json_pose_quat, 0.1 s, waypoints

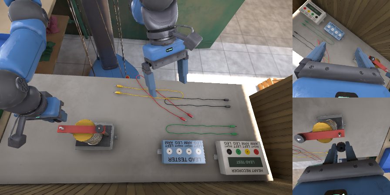R 650 -215 291, 0 0 -100, -21 -98 0, 28. L 685 140 425, 58 10 -81, 18 -98 1, 94. Camera 835 -9 780, -33 20 -92, 29 95 10
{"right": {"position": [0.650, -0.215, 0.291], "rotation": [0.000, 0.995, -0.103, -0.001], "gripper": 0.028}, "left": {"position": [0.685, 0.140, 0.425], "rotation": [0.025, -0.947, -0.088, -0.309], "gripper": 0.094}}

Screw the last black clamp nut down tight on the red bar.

{"right": {"position": [0.669, -0.221, 0.291], "rotation": [0.000, 0.994, -0.113, 0.000], "gripper": 0.000}, "left": {"position": [0.684, 0.140, 0.424], "rotation": [0.025, -0.947, -0.086, -0.310]}}
